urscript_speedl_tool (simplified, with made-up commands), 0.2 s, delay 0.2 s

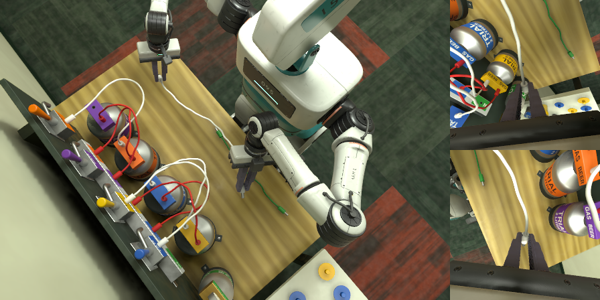R -230 1114 533, -14 97 -18, -96 -18 -22, 15. L 56 1049 135, -17 85 -50, 95 27 14, 15. Base. Camera 1354, 0 97 23, 100 0 0

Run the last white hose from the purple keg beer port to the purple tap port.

right: speedl(in_tool([-0.029, 0.135, -0.096, -0.11, 0.54, 0.46]), a=5)
right: rq_move(254)
left: speedl(in_tool([0.058, -0.204, -0.132, 0.56, 0.28, 0.26]), a=5)
left: rq_move(255)
set_base([0.000, 0.000, 0.00])
